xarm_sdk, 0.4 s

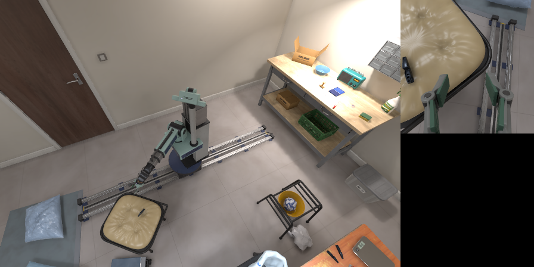R 665 250 665, 61 -8 -79, 5 -99 14, 60. Base. Camera 503 1117 2321, -34 -51 -79, -83 56 0
arm.set_servo_cartesian([665.3, 250.4, 664.7, 169.8, -37.0, 9.1])
arm.set_gripper_position(531)
base.move(0.0, 0.0, 0.0)

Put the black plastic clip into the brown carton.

arm.set_servo_cartesian([651.3, 362.8, 663.0, 179.5, -34.7, 17.9])
